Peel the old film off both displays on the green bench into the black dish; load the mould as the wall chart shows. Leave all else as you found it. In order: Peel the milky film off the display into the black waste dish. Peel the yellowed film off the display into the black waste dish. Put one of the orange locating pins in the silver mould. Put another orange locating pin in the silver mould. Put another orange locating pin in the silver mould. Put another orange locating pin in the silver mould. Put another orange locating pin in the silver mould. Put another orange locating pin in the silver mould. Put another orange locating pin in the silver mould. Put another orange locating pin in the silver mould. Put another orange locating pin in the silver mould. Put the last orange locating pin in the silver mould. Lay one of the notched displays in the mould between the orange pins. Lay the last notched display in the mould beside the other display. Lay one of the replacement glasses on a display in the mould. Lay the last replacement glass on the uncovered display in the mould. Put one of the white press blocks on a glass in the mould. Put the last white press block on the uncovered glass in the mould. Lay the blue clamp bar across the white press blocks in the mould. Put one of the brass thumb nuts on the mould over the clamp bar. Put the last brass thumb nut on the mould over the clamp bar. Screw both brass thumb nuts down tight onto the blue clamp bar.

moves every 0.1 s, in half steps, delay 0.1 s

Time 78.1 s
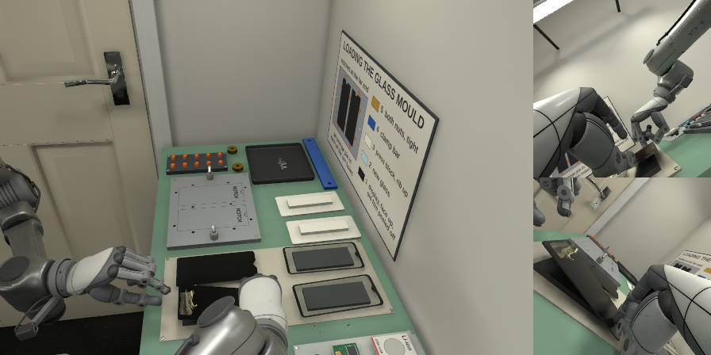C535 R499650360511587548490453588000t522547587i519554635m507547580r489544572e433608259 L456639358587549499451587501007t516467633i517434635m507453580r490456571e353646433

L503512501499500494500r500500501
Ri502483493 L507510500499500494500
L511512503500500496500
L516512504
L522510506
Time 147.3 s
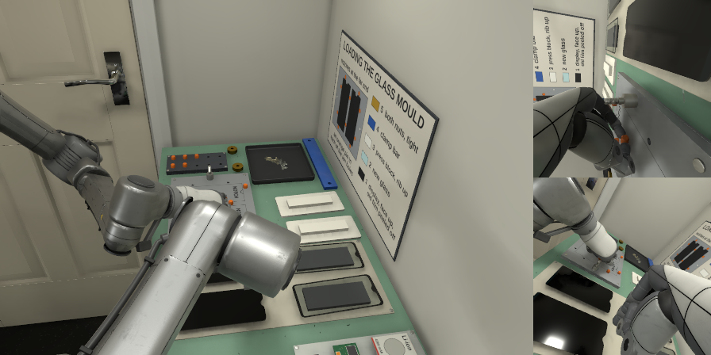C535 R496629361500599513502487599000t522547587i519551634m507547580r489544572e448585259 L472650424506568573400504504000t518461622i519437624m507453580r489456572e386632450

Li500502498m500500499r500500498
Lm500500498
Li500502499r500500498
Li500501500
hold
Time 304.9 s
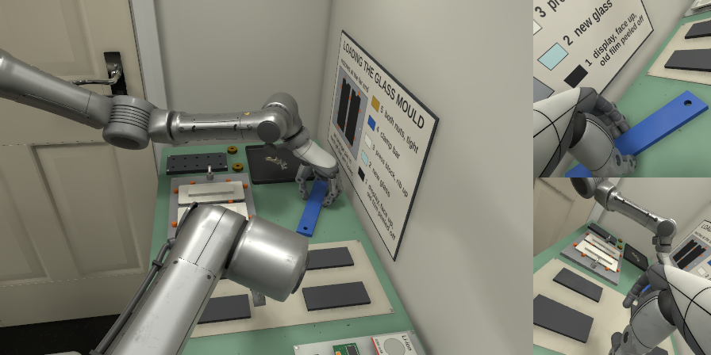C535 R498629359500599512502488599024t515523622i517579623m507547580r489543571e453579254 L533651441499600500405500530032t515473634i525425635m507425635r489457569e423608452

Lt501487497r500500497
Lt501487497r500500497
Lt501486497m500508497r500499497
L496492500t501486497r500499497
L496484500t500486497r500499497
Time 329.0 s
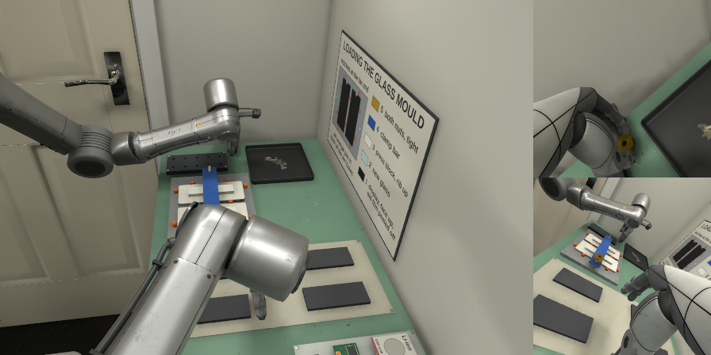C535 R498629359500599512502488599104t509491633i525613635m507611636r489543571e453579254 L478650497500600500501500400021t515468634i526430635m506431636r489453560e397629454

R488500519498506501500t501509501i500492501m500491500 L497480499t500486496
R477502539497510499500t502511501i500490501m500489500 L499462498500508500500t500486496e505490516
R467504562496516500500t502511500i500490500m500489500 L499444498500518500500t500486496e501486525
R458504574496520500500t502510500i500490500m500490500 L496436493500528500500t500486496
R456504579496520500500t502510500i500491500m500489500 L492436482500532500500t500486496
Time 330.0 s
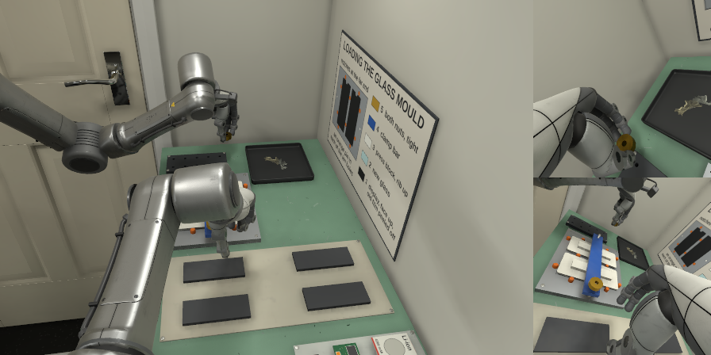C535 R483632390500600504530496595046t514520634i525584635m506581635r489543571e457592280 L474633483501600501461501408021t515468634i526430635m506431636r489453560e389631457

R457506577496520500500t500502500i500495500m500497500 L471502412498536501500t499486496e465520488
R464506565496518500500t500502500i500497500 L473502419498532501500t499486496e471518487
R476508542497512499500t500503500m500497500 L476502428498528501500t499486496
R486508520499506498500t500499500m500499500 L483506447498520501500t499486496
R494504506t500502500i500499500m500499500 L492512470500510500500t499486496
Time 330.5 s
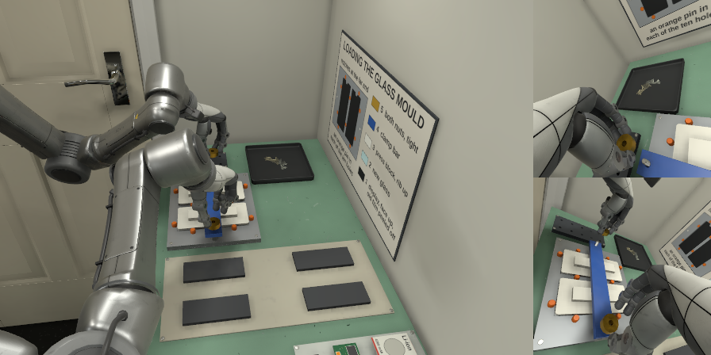C535 R474635406500600500544500590033t515526634i525576635m506575635r489543571e456597296 L467634463500600500436501423021t515468634i526430635m506431636r489453560e381636454

Rt500500501m500501500 L496514486500504500500t499486496
Rt500501500 Lt499486496
Lt499486496
Lt498486496
Lt498486496
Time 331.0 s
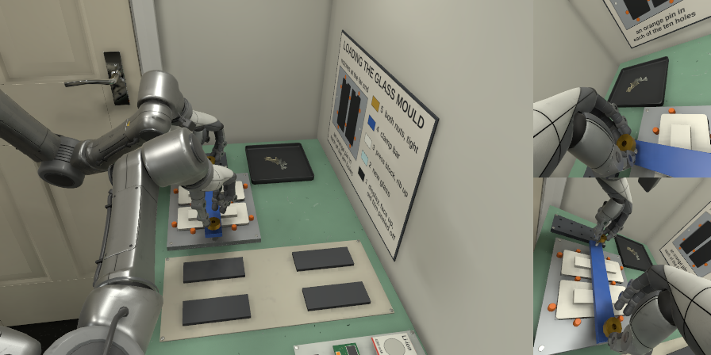C535 R474635407500600500544500590033t515526634i525575635m506576635r489543571e456598296 L466636460500600500434500425021t515468634i526430635m506431636r489453560e379637453

Lt498486496
Lt498486496
R500496496 Lt498486496
Lt498486496
R498498497 Lt498486496
Lt498486496
Lt498486496
Lt498486496
L498500497t498486496
L498504497t497486496
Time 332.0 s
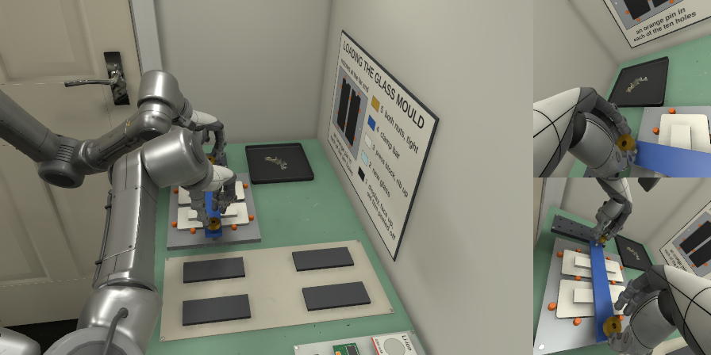C535 R474635406500600500544500590033t515526634i525575635m506576635r489543571e456598296 L467636460500600500434500425021t515468634i526430635m506431636r489453560e379637453

L496508498t497486496
L496508498t497486496
L498508497t497486496
L499508498t497486496
Lt497486496
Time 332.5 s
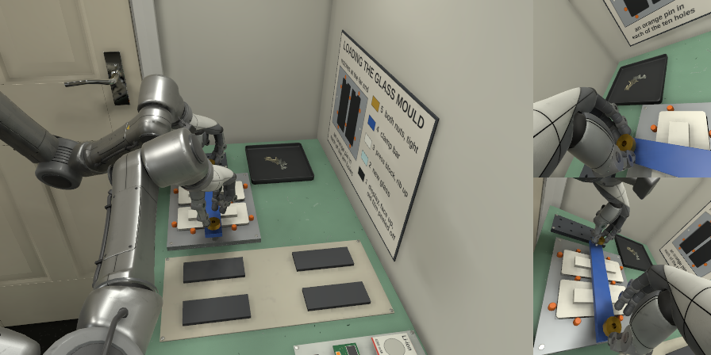C535 R474635406500600500544500590033t515526634i525575635m506576635r489543571e456598296 L466639460500600500434500425021t515468634i526430635m506431636r489453560e377638453

Lt497486496
L499498498t497486496
Lt497486496
Lt497489497i500505498m500505498
Lt499496499i500502499m500502499
Lt500501500i500499500m500499500
hold
Li500499500m500499500
Lt500501500i500499500m500499500
Lt500503500i500497500m500497500
Lt499505500i500495501m500494500r500501503
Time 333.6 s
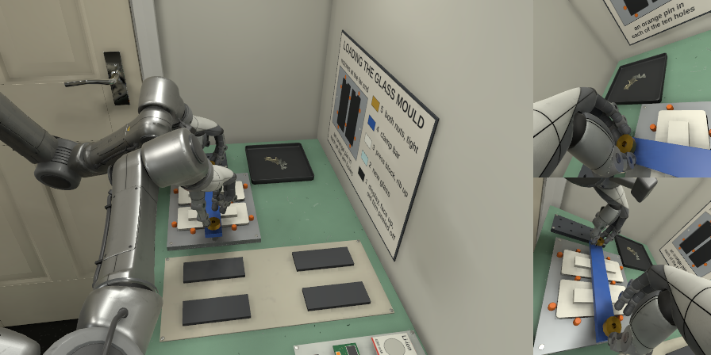C535 R474635406500600500544500590033t515526634i525575635m506576635r489543571e456598296 L466640460500600500434500425027t515472634i526428635m506428636r489453560e377638453

Lt500503500i500496500m500495500r500503507
Lm500498500r500503507
Lr500502506
R498508497 Lr500501504
R498518497 Lr500500503
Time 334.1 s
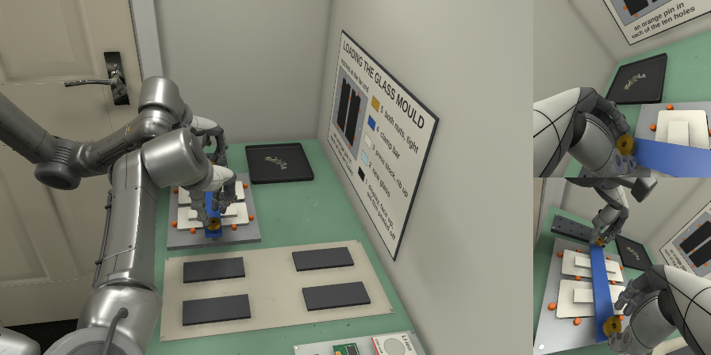C535 R474636406500600500544500590033t515526634i525575635m506576635r489543571e456598296 L466640460500600500434500425034t514475634i526424635m506424636r489457569e377638453

R499522498 L499498498
R496520500 L497500502
R477514509 L481500516
R460504515 L468498524
R463498504 L467496510
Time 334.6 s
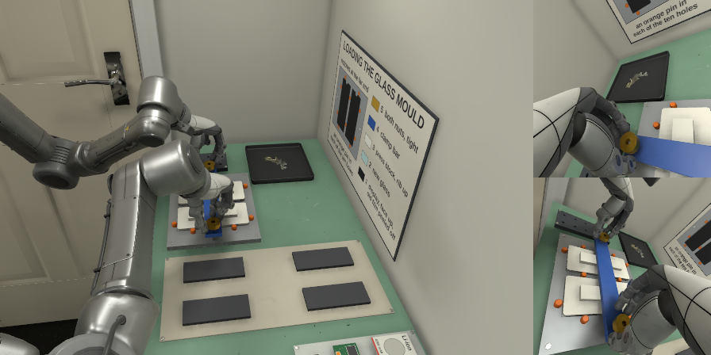C535 R470640408500600500544500590033t515526634i525575635m506576635r489543571e454602298 L463640463500600500434500425034t514475634i526424635m506424636r489456571e374638454

R484498481 L480496486
R533498462 L523498456
R572500457 L560498441
R572500485m500495499 L567500467e561486489
R540500520 L543498510m501503499
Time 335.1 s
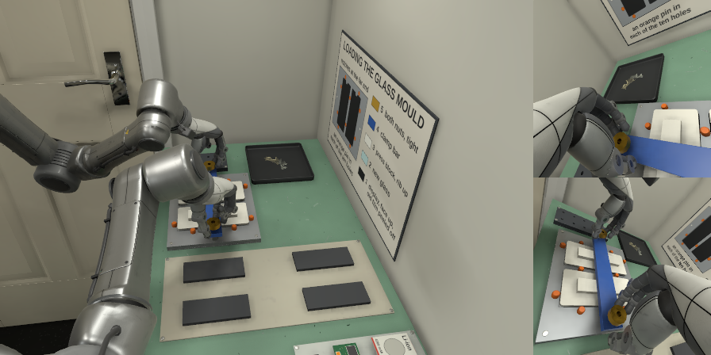C535 R479640403500600500544500590034t515526634i526577636m507576635r489543571e455599293 L470640456500600501434500425035t514475634i526424635m506423636r489456571e381638450

R475496548m500499500 L486496550
R425496547 L439496562
R424496510 L431498529
R460498475e494508474 L456498484t501494499
R526500450 L513500443
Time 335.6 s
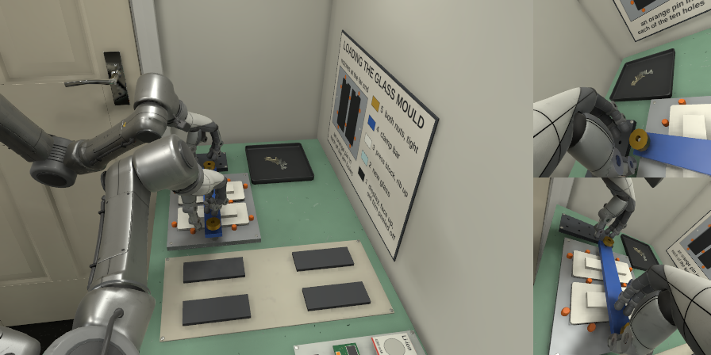C535 R468640408501600500544500590034t514526634i525575635m507575635r489543571e453602297 L461640463501600500434500425034t514475634i526424635m507424635r489456571e372639454

R573500450 L559498435t500499500
R573502482 L567500467
R538500521 L542498512e533486513
R472496547 L486496550e483492534
R424496545 L439496562e444502535
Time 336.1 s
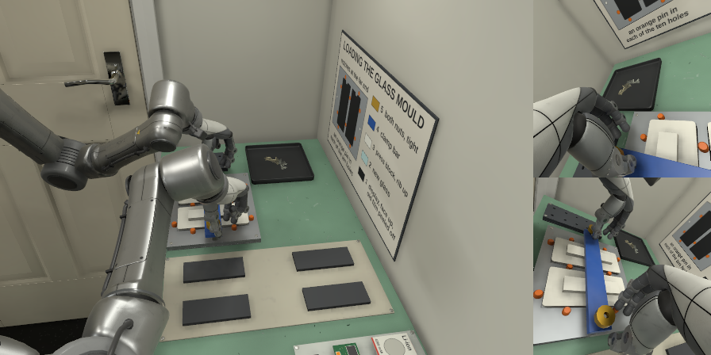C535 R478641407500600500544500590035t514525634i525575635m507576635r489543571e455599297 L471640460500600500434500425036t514477635i526424635m507424635r489456571e380637453

R427496511t500501500 L431496529e445508516
R461498474t501506499 L456498484t501494499
R526500450t500501500 L514500445
R573500450 L558500433t500499500
R574500484 L566500466t500501500
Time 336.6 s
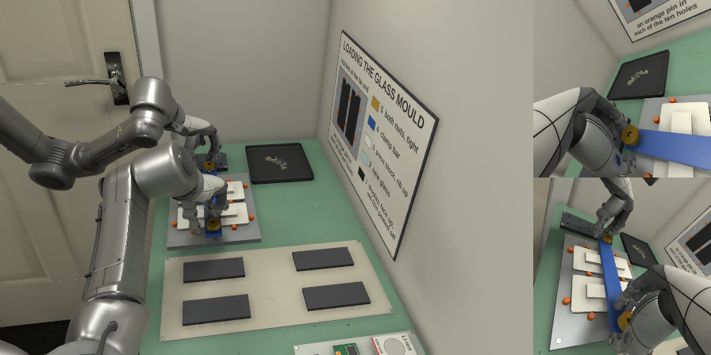C535 R475640403500600500544500590036t514526634i526579636m507578636r489543571e454600293 L466640457500600500434501425036t515474634i526422635m506421636r489456571e378638451

R538500521 L542498512
R472496547 L487496552
R424496545 L439496562
R427496511e491518508 L431496529e443508522
R461498474t501506499e496506474 L456498484t501493500
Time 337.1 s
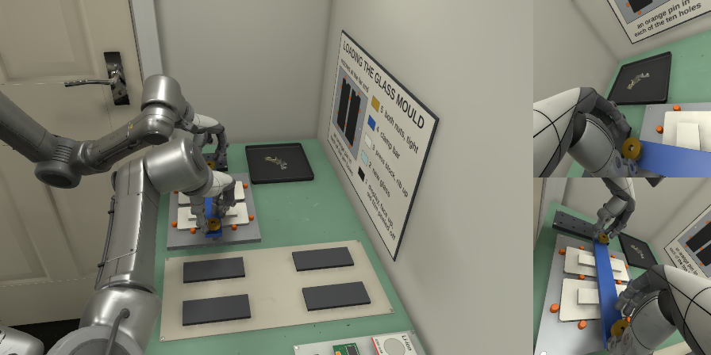C535 R469640410500600500544500590035t514524634i525575635m507576635r489543571e454602299 L463640465501600500434500425036t514476634i526424635m507424635r489456571e373638455

R526500450t500502500 L512500446t500498500
R573500450 L558500433
R573500482 L566498466
R538500521 L542498512
R472496547 L487496552
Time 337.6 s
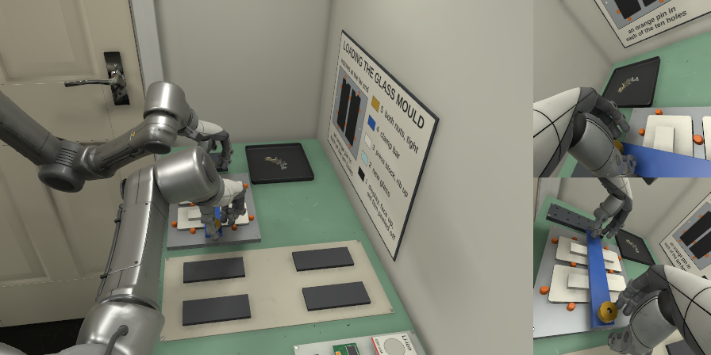C535 R480641403500600500544500590034t514526634i525576635m507576635r489543571e455599293 L471640456500600501434500425034t515474634i526424635m507424636r489456571e381638450

R425496547 L440498563
R427496511 L430496530e442508520
R461498474t501506499 L456498484t501493499e469508499
R525500448t500501499 L513500443t500498500
R573500450 L560500432
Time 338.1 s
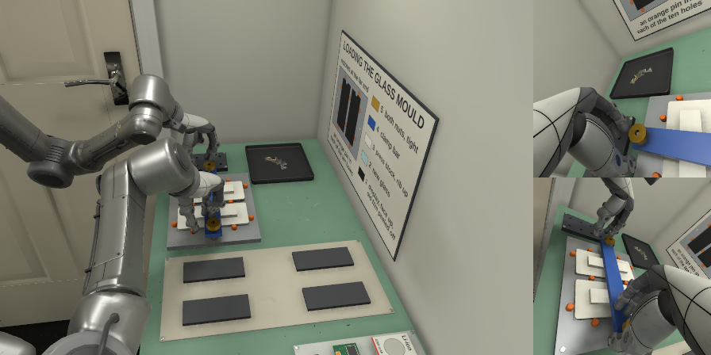C535 R470640405501600500544500590035t515526634i525575635m507579636r489543571e454602294 L462640461501600500434501425035t515474634i526421636m507424635r489456571e374639453

R574500484 L567498467t500501500
R538500521 L542498512
R472496547 L486496550
R425496547 L439496562
R427496511t500501500e491518508 L430496530e442508520
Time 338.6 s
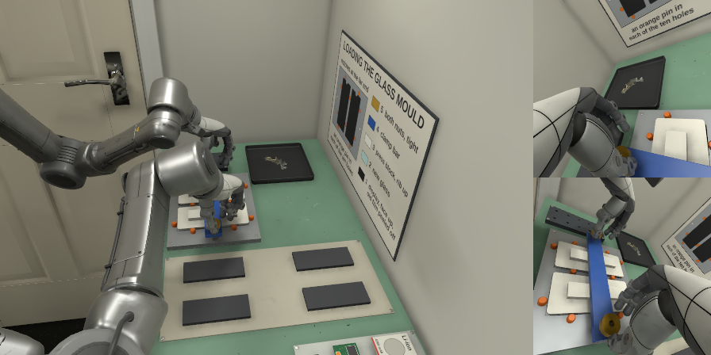C535 R473640409500600500544500590039t514521634i525575635m507576635r489543571e454601299 L467640463500600500434500425039t514480634i526424635m507424635r489456571e376637454

R460498475t501506500e495508473 L456498484t501493500e469508499
R525500448t500502500 L513500443t500498500e523504477
R573500450 L558500433
R574500484 L567500467
R538500521 L544498511
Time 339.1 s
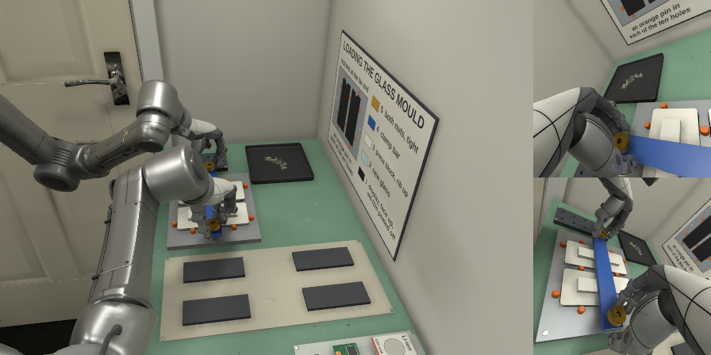C535 R479641403500600500544500590034t515526634i526577636m507576635r489543571e456599293 L470640456500600501434500425034t515474634i526424635m507423636r489456571e380638451

R472496547 L486496550
R425496547 L439496562
R427496511t500501500 L430496530
R461496474t501506500 L457498486t501494499
R525500448t500502500 L514500445t500498500e523502480
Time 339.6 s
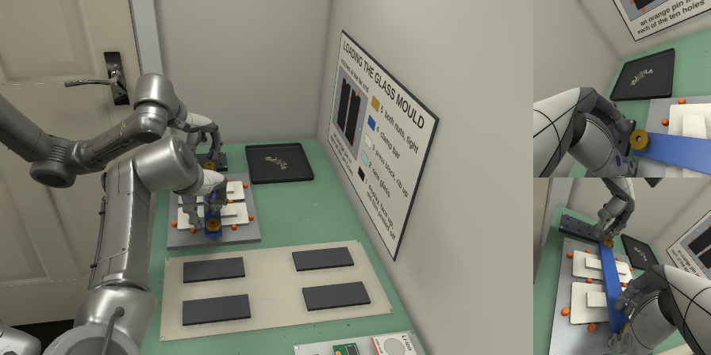C535 R468640408501600500544500590034t514525634i525575635m507576635r489543571e454602297 L461640464501600500434500425034t514474634i526424635m507424635r489456571e372639454

R573500450 L558498433e562494475
R574502484 L566498466
R538500521t500499500 L542498512t500501500
R472496547 L487496552
R425496547 L439498562
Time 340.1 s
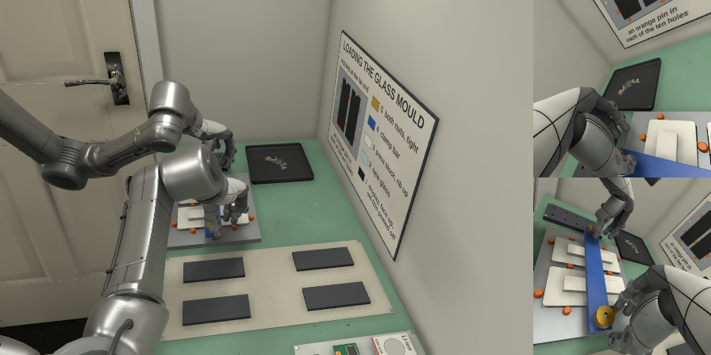C535 R478641407500600500544500590035t514524634i525575635m507576635r489543571e455599297 L471640460500600500434500425037t514477635i526424635m507424635r489456571e380637453

R427496511 L430498530
R461496474t501506499e495508473 L456498484t501493499
R527500447t500502500e506488452 L513498443t500498500
R573502450e512474458 L558498433
R574502484 L567500467
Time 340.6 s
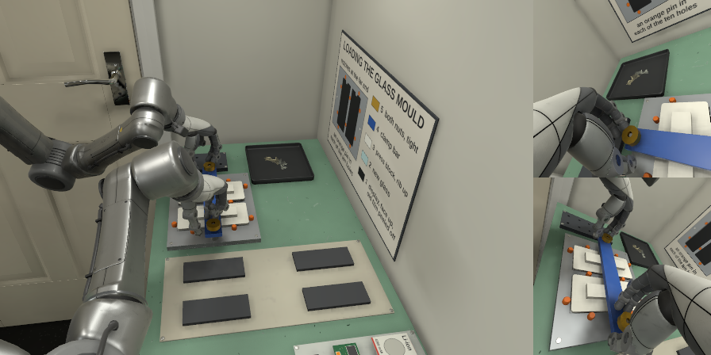C535 R475640403500600500544500590037t514526634i526579636m507578636r489543571e455600292 L466640457500600500434501425036t514474634i526422635m506421636r489456571e378638451

R538500521 L542498512
R472496547 L486496550e483494531
R425494547 L439496562e444502538
R427496511 L431498529e444508519
R461498474t501506499 L456498484t501494499
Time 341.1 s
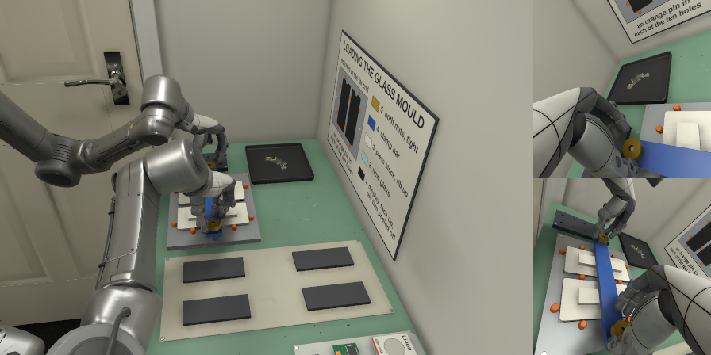C535 R469640410501600500544500590035t514524635i525575635m507576635r489543571e454601299 L463640465500600500434500425035t514476635i526424635m507424635r489456571e373638455

R525502448t500502499 L513500443
R573500450 L558498433
R574500484t500499500 L567498467
R538498521 L542498512t500501500
R472496547 L486498550
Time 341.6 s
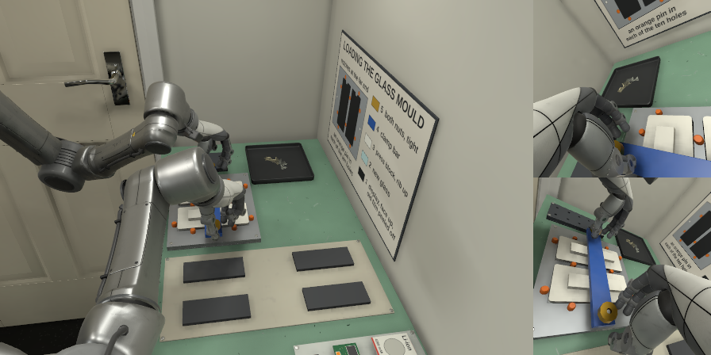C535 R480641405500600500544500590033t515526634i525576635m507576635r489543571e456598295 L472640457500600501434500425034t515474634i526424635m507424635r489456571e382637451

R427496550 L441498565e445500537
R437496530 L446496546e453500530
R473496514t501506499 L477498520t501493500
Rt500502500 Lt500498500
hold
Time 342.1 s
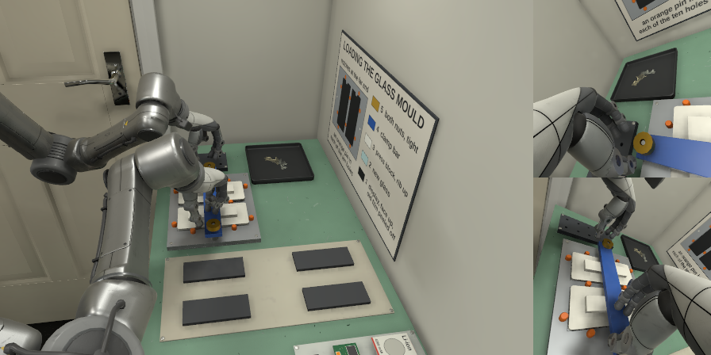C535 R470641412500600500544500590034t514526634i525575635m507576635r489543571e454601301 L464641467500600500434500425033t515474634i526424635m507424635r489456571e373637456

hold
hold
R495498499 L496496500
R496498500
R497498499
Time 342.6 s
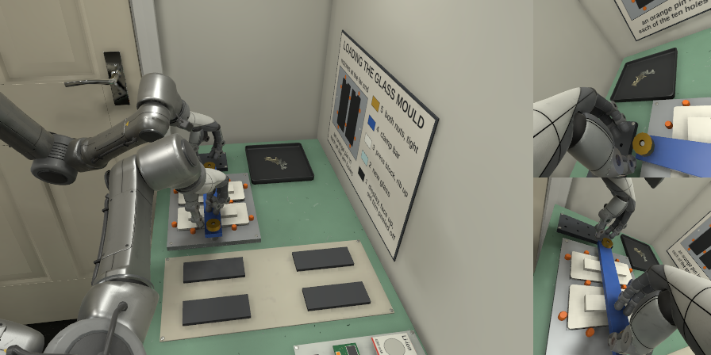C535 R470641412500600500544500590033t514526634i525575635m507576635r489543571e454601301 L464640467500600500434500425034t515474634i526424635m507424635r489456571e373637457

hold
hold
R488498477 L482498481
R485498455 L475498461
R523498445 L511496440
R568498453e514472461 L555496435
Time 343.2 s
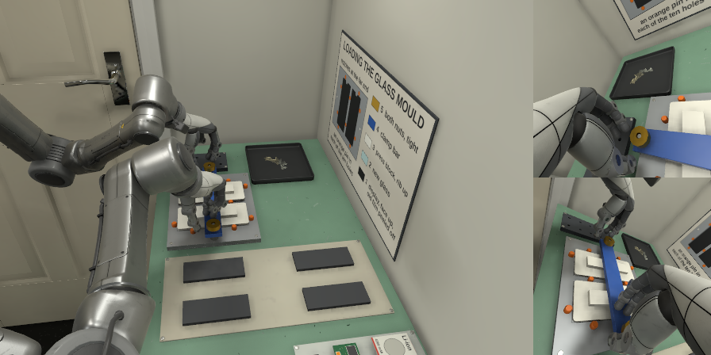C535 R468640406500600500544500590034t514526634i525575635m507576635r489543571e454602294 L461640462501600500434501425034t514474634i526424635m507424635r489456571e373639453

R573500487e518470494 L565500468
R543500521m500495499 L544500511i500503500
R475496545m500499500 L487498549
R425494547 L439496562
R424496513 L430496530
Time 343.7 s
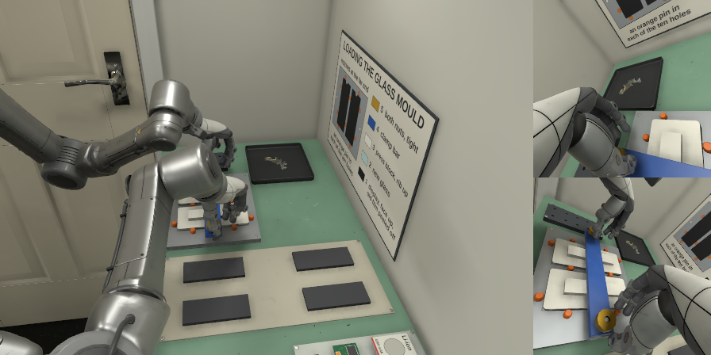C535 R476641408500600500544500590037t514522635i525575635m507575635r489543571e455600299 L469641462500600500434500425039t514480635i526425635m507424635r489456571e376638454

R460498475t501505499 L457498486t501494500
R526502450 L514500445t500499500e523502480
R573500450 L558498433e562494475
R572500485 L566498466
R538498521 L541498511
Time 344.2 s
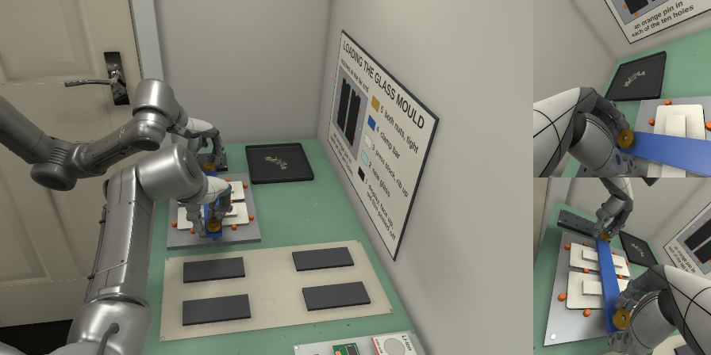C535 R477641403500600500544500590036t515526634i526580636m507577636r489543571e455599293 L468640456500600500434500425036t514474634i526424636m507421636r489456571e380638451

R474496546 L486496550
R426494548t500499500 L440496563
R429496521t500501500 L437496539499498498500
R465498495500496500500t501505500 L465498504500496500500t501495499
R511502475500484500500e513478471 L507500473500484500500
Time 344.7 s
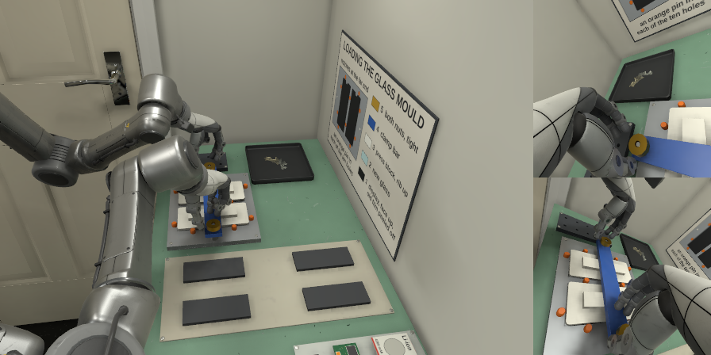C535 R469640410501600500544500590034t514525634i525575635m507575635r489543571e454602299 L462640466501600500434500424035t514475634i526425636m507424635r489456571e373638455

R538500470501474502500 L531500463501474502500
R532498479501480502500 L526498473501480502500
R512496493
hold
L496496500
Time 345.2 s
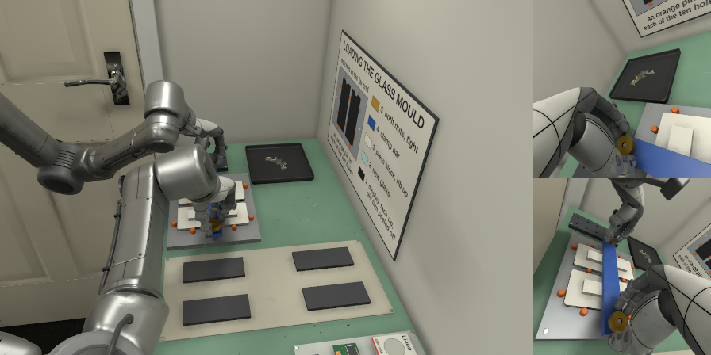C535 R474641406500600500531500595033t515526634i525575635m507575635r489543571e457596294 L466640460500600500445500416033t515474634i526425636m507424635r489456571e380638449

hold
hold
R501500497 L501498497
R501500497 L502498496
R501500497
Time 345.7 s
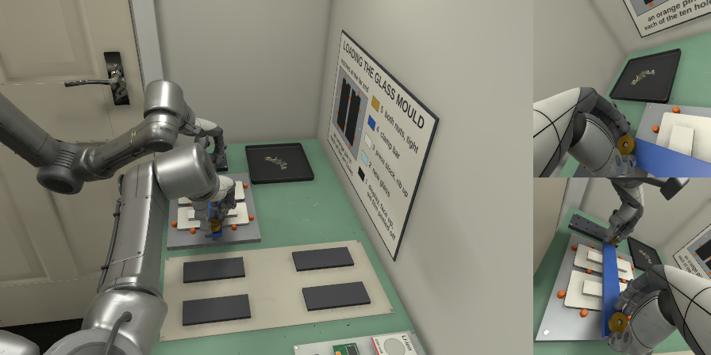C535 R474641406500600500532500595033t515526634i525575635m507575635r489543571e457596294 L467640460500600500445500417033t515474634i526425636m507424635r489456571e380638449

hold
hold
Rm500499500 Lt500501501i500501500m500501500
R499498498500502500500t501504500i500496500m500496500 L500498500500502500500t500498501i500504500m500504500
R500498500500506500500t501507500i500493500m500493500 L500500500500504500500t501494500i500508500m500507500
R498498501500506500500t502510500i500490500m500494500 L498500501500506500500t502491500i500506500m500510500
